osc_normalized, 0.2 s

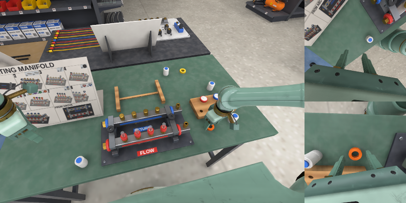R 354 -370 30, 0 0 -100, -25 97 0, 63. L 372 304 221, 0 0 -100, -82 -58 0, 41. Base. Camera 106 -17 631, 59 -14 -79, -23 -97 0

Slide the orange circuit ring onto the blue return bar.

[0.003, 0.001, -0.071, 0.000, 0.000, 0.000, -0.15, 0.000, 0.000, 0.000, 0.000, 0.000, 0.000, 0.25, 0.000, 0.000, 0.000]
